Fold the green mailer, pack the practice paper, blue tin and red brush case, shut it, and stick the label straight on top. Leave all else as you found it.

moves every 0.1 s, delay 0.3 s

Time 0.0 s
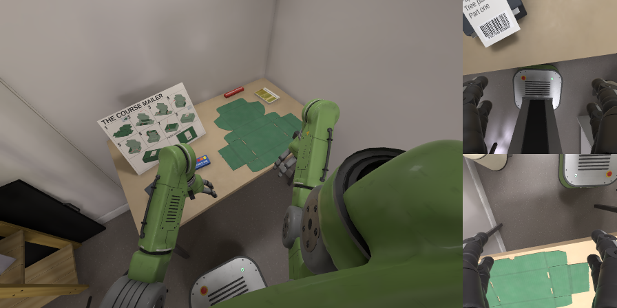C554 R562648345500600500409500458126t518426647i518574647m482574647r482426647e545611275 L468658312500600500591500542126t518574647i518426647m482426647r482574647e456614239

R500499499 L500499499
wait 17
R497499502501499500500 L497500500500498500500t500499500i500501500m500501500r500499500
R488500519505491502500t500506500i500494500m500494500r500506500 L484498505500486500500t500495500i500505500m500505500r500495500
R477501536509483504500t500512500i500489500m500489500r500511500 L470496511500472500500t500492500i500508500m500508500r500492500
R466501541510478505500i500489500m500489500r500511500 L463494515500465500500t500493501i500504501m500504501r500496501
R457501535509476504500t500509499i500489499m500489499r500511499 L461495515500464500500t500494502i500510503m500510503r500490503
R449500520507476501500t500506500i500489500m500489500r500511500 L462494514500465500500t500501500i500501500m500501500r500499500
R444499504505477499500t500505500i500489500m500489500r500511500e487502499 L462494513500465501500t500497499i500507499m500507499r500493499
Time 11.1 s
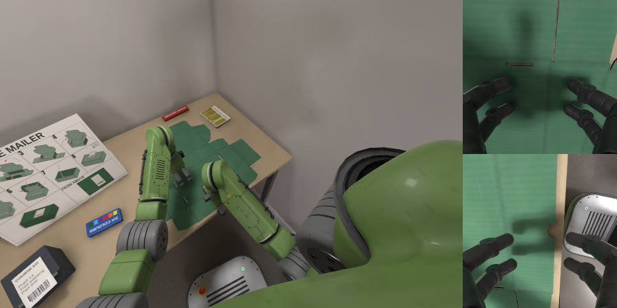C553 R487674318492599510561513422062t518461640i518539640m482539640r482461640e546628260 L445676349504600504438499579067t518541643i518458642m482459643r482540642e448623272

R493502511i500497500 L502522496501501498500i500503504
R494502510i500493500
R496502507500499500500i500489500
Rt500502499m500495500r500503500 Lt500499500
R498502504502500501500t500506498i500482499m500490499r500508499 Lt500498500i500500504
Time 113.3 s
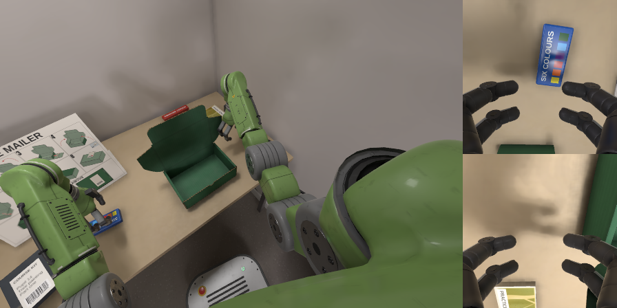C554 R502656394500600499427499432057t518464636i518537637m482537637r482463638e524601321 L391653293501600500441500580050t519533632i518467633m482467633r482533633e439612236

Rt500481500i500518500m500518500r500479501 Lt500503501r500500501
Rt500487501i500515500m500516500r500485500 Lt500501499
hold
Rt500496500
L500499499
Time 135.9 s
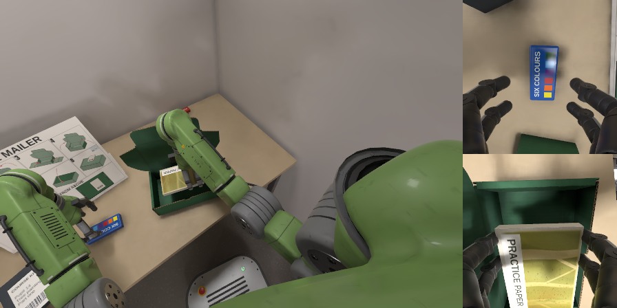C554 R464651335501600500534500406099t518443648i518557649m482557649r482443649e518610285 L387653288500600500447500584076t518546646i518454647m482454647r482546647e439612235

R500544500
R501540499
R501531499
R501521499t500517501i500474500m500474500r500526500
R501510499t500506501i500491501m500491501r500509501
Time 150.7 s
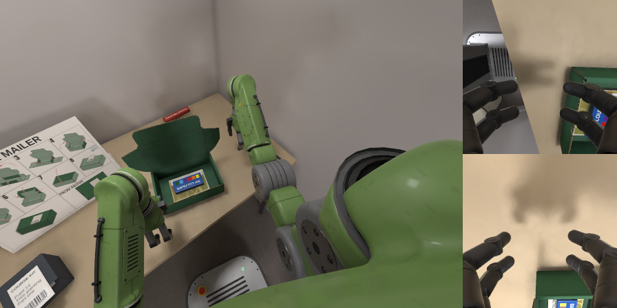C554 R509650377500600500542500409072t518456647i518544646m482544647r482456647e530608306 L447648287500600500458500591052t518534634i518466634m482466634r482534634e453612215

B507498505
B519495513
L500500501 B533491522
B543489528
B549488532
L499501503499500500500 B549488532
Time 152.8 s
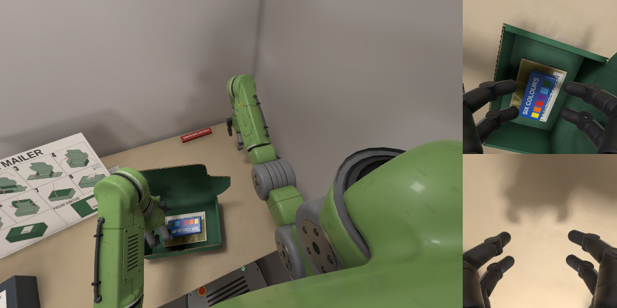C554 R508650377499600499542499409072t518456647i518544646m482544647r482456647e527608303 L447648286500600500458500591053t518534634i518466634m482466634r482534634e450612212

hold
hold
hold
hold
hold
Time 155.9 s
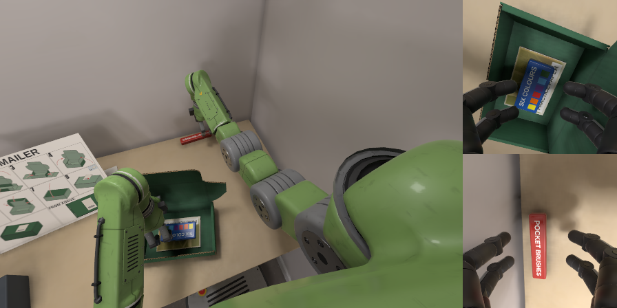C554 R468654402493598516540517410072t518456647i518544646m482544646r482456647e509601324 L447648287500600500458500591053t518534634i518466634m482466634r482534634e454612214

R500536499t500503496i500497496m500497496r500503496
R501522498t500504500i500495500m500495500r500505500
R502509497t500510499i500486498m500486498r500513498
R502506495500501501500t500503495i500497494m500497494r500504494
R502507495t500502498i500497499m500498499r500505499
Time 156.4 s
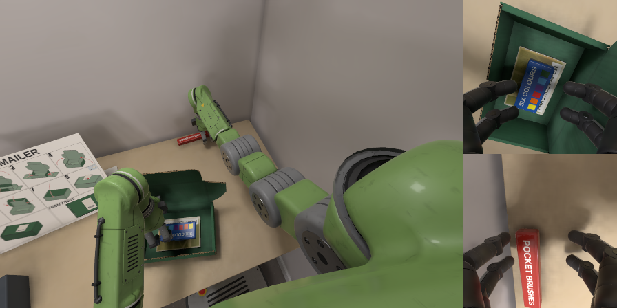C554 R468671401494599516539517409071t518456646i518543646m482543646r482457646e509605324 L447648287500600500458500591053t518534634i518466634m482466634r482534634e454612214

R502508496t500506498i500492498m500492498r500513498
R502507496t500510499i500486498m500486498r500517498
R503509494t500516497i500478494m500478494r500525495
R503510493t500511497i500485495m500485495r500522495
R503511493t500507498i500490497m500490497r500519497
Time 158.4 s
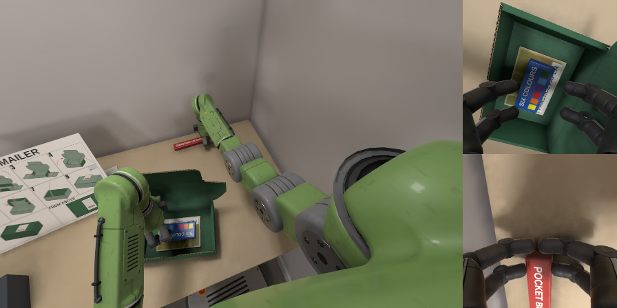C554 R469675400492598517537519409004t518487625i518508624m482521630r482476629e511610321 L447648287500600500458500591053t518534634i518466634m482466634r482534634e454612215

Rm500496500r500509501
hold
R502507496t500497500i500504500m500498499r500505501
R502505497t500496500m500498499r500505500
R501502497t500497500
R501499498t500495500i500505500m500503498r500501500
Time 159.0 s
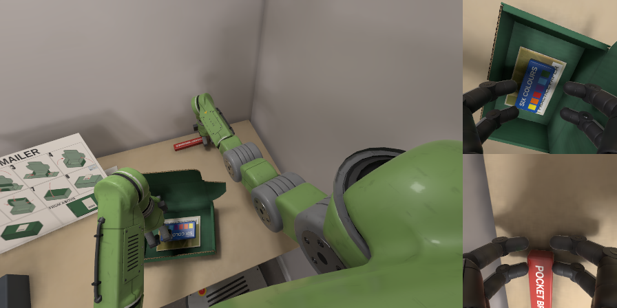C554 R468675400492598517538519409022t518481630i518519631m482522632r482478631e510610322 L447648287500600500458500591053t518534634i518466634m482466634r482534634e454612215

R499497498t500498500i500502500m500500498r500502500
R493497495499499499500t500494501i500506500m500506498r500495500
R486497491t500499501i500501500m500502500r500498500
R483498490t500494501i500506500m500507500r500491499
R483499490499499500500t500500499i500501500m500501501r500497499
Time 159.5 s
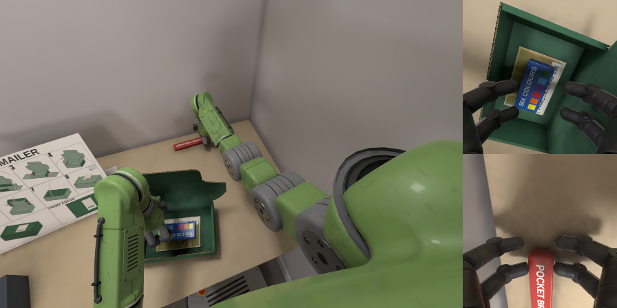C554 R468674399493598516538517409034t518475630i518525631m482524630r482479631e510609321 L447648287500600500458500591053t518534634i518466634m482466634r482534634e454612214

R483499490t500495500i500506500m500506501r500492500
R484499490499499499500t500500499i500501500m500500501r500498500
R487500490t500495503i500506504m500506504r500493504
R490500492499500499500t500497502i500503502m500504502r500496502
R492502492498500499500t500493507i500506506m500507506r500493506
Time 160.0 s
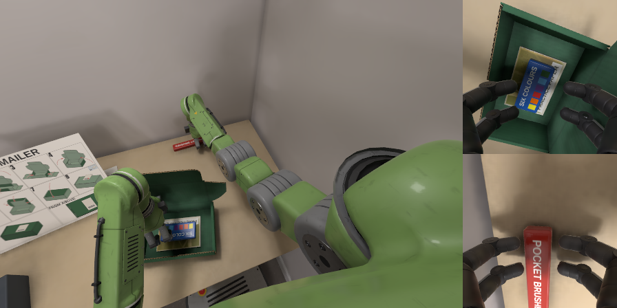C554 R459674394493599514539516409044t518470631i518530631m482530631r482471631e506607320 L447648287500600500458500591053t518534634i518466634m482466634r482534634e454612214

R493502493497500500500t500498502i500502501m500502501r500498501
R497502492497500499500t500499500
R501503492496500498500t500503496i500497496m500496496r500503496
R503503492496500499500t500504496i500497500m500497500r500503500
R504503492496500499500t500507497i500493500m500493500r500507500
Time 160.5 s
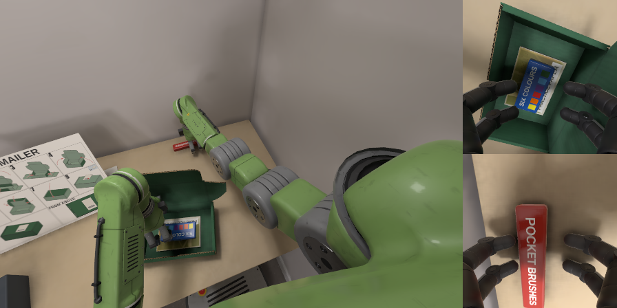C554 R454675390495599511540512409055t518464636i518536636m482536636r482464636e502605321 L447648287500600500458500591053t518534634i518466634m482466634r482534634e454612214

R504503492496500499500t500503498i500496497m500497497r500504497
R503501494497500499500t500502502i500492497m500492497r500508497
R503501495498500499500t500496502i500502498m500503498r500498498
R503501495498500499500t500501499i500498499m500498499r500502499
R502501494498500499500i500498499m500498499r500503499
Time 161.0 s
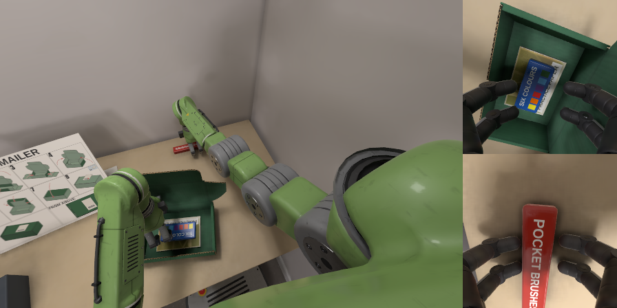C554 R455677387498600504540504409042t518471631i518529632m482529632r482471633e501603321 L447648287500600500458500591053t518534634i518466634m482466634r482534634e454612214

R502500495498500499500t500503498m500496499r500504499
R502500496t500504500
Rt500504499i500495498m500496498r500504498
Rt500506498i500491497m500492497r500509497
Rt500507497i500488495m500489495r500512495
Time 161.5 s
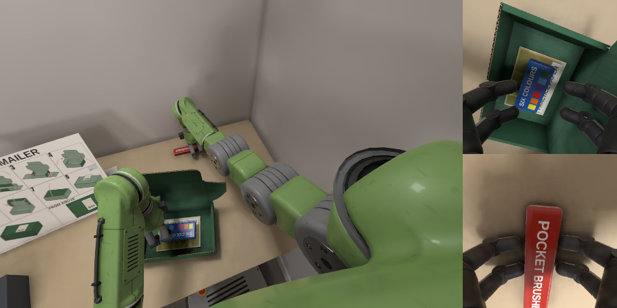C554 R456678385500600500540500408039t518471631i518527631m482526631r482474631e501602322 L447648287500600500458500591053t518534634i518466634m482466634r482534634e454612214

Rt500509496i500485493m500485493r500516493
Rt500510495i500484492m500483492r500518491
hold
hold
Rr500517492
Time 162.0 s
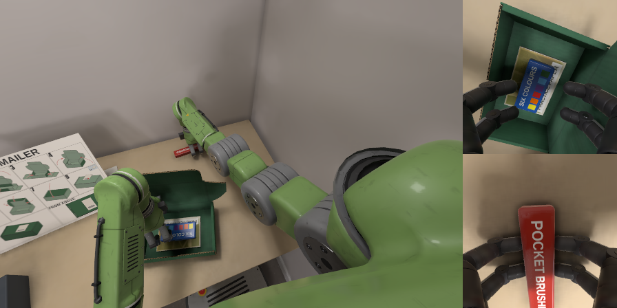C554 R457678384500600500540500408029t518477629i518521629m482522629r482478629e501602322 L447648287500600500458500591053t518534634i518466634m482466634r482534634e454612214

hold
hold
hold
R501498499
R501498498
R501498498
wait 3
R504481500
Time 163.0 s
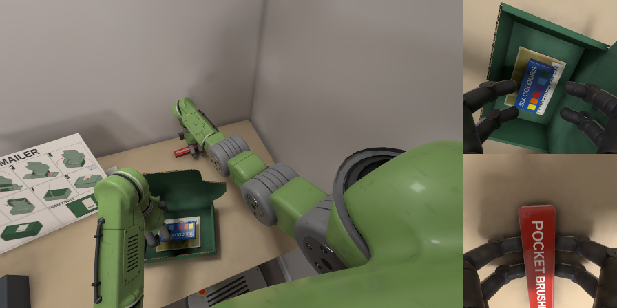C554 R457678384500600500540500408029t518477629i518522629m482522629r482478629e501603321 L447648287500600500458500591053t518534634i518466634m482466634r482534634e454612214

R509464501
R519458504
R530464506
R539471509499499499500
R545477511
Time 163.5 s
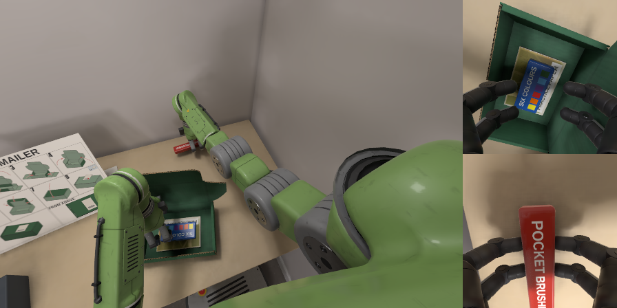C554 R459669385499600501540501408028t518477629i518522629m482522629r482478629e502603320 L447648286500600500458500591053t518534634i518466634m482466634r482534634e454612214

R548479511
R549479511
R549479511
R549479511499499500500
R549479512e522485507 Le500501501
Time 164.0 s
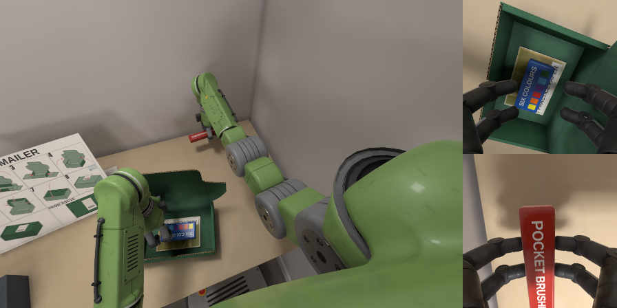C554 R480655390500600500541501409028t518477629i518522629m482522629r482478629e512602321 L447648287500600500458500591053t518534634i518466634m482466634r482534634e454612214

R548480512
R547479511
R544481510500499499500
R528487506
hold
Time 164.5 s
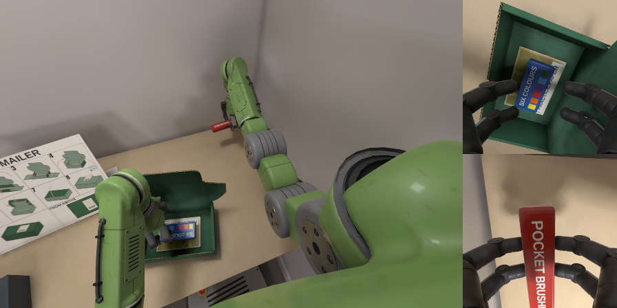C554 R505646397499600500542500409028t518477629i518522629m482522629r482478629e524598324 L447649287500600500458500591053t518534634i518466634m482466634r482534634e454613214

hold
hold
hold
hold
hold
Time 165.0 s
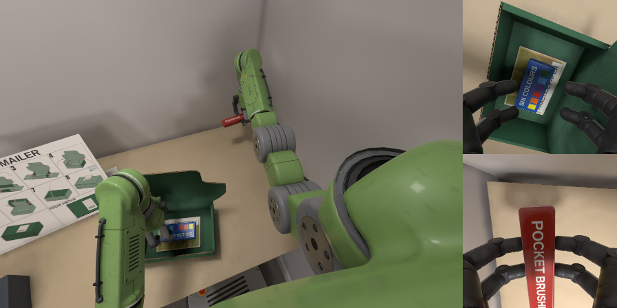C554 R514642400500600500543500410028t518477629i518522629m482522629r482478629e530594326 L447649287500600500458500591053t518534634i518466634m482466634r482534634e453613214

R499499498
hold
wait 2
R500499499 B499503498
B496514493
B492528485
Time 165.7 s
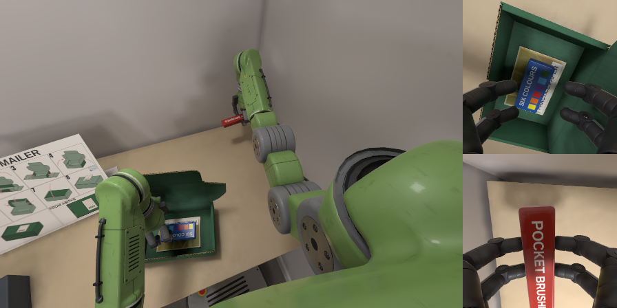C554 R514642400500600500543500410028t518477629i518522629m482522629r482478629e529594326 L447649287500600500458500591053t518534634i518466634m482466634r482534634e454613214

B489542478
B487552473
B485558470
B485559469
Rt500509497r500517491 B486554471
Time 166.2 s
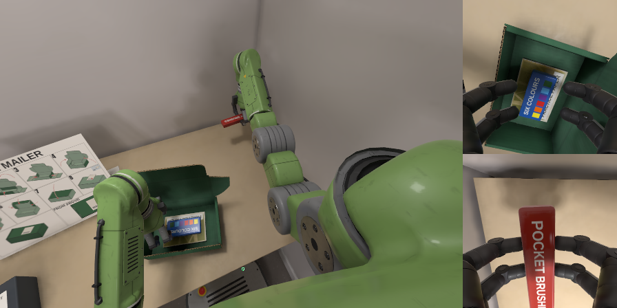C554 R513642399500600499543500410028t518477629i518522629m482522629r482478629e528594326 L446648285500600500458500591053t518534634i518466634m482466634r482534634e454613214

B489545476
B491534482
B495520489
B495507494
B487503492
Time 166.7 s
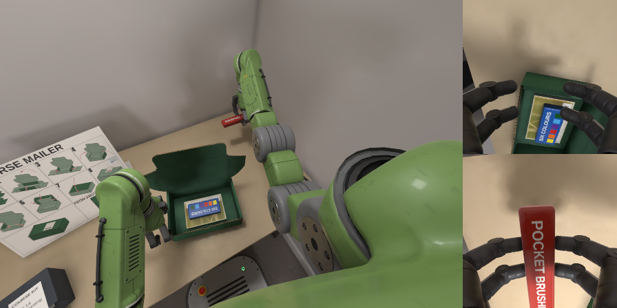C554 R515641401500600500543500410028t518477629i518522629m482522629r482478629e531594329 L448649287500600500458500591053t518534634i518466634m482466634r482534634e456613217

B472505484
B458510476
B448512470
B444514467
B444514468
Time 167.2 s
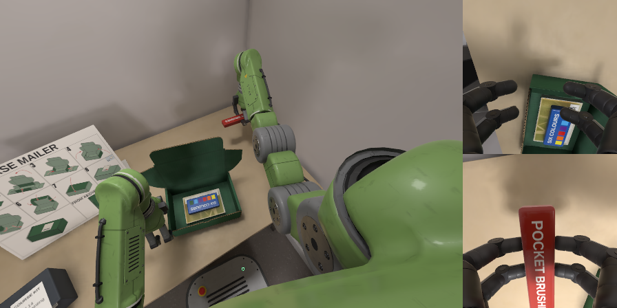C554 R515643398500600499543499410028t518477629i518522629m482522629r482478629e528594324 L448649285500600499458501591053t518534634i518466634m482466634r482534634e453613212

B451513471
B462509477
B476505485
hold
hold
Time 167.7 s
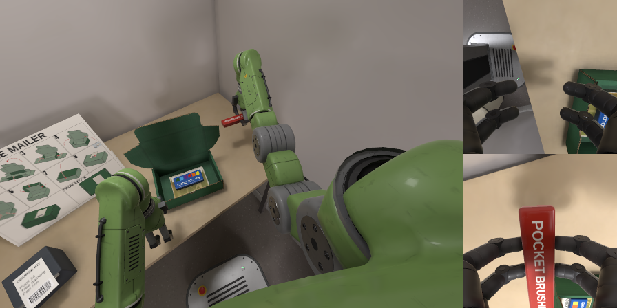C553 R514641401500600500543500410028t518477629i518522629m482522629r482478629e527594331 L447649288500600500458500591053t518534634i518466634m482466634r482534634e452613218

hold
hold
hold
hold
hold
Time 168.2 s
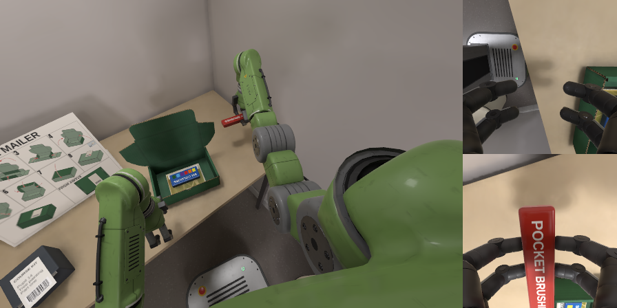C554 R514642400500600499543499410028t518477629i518522629m482522629r482478629e530594325 L447649286500600500458500591053t518534634i518466634m482466634r482534634e454613214

hold
hold
hold
R504502476 L482494510502500501500
R507503453 L464489519503500501500
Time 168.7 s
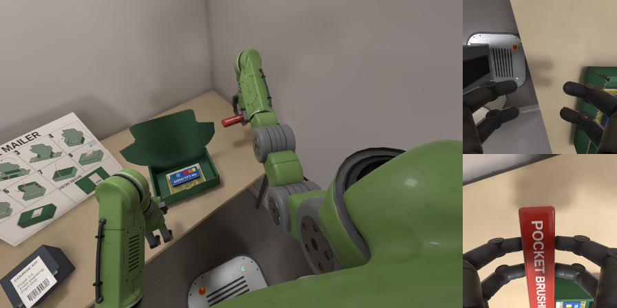C554 R514641400500600500543500410028t518477629i518522629m482522629r482478629e529594326 L447649287500600500458500591053t518534634i518466634m482466634r482534634e453613215

R505505441 L455486523504500502500
R498505443 L454486523504500502500
R485507447 L454486525504500502500
R472508453e495506463 L454486526504499502500
R462507459e492504471 L454486526505499503500
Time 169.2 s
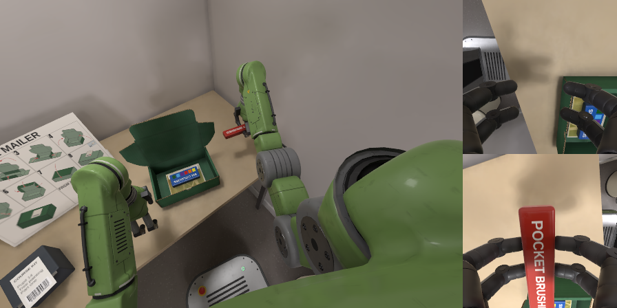C554 R516643382499600501543501410028t518477629i518522629m482522629r482478629e532602312 L433645295499600504458496591053t518534634i518466634m482466634r482534634e452612222

R457507463e490505477 L454486526505500503500
R454508466 L457488529505500503500
R452507470 L462488533505500503500
R449508476 L469490539505500503500
R447508481 L474492545505500503500e480492536
